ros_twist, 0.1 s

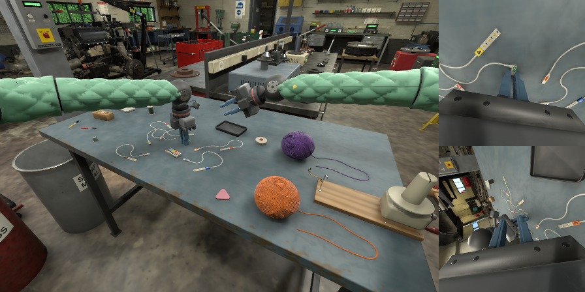R 856 -129 143, 43 75 -50, -25 -43 -87, 24. L 846 42 13, 0 0 -100, -82 -57 0, 7. Camera 149 -13 446, 83 -11 -55, -13 -99 0

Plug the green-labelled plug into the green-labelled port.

right_twist: {linear: {x: 0.000, y: 0.000, z: 0.000}, angular: {x: 0.00, y: 0.00, z: 0.00}}
right_gripper: {position: 0.024}
left_twist: {linear: {x: 0.001, y: -0.008, z: 0.038}, angular: {x: 0.00, y: 0.00, z: 0.00}}
left_gripper: {position: 0.000}
